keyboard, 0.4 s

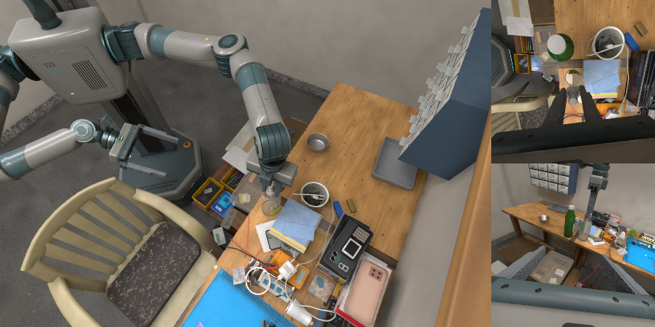R -310 682 446, 90 42 -14, -15 0 -99, 128. L 28 708 323, 0 100 0, 89 0 -45, 31. Camera 884, -6 86 51, 100 7 0

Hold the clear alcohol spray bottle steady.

R> d39 f13 s2 L> e43 x30
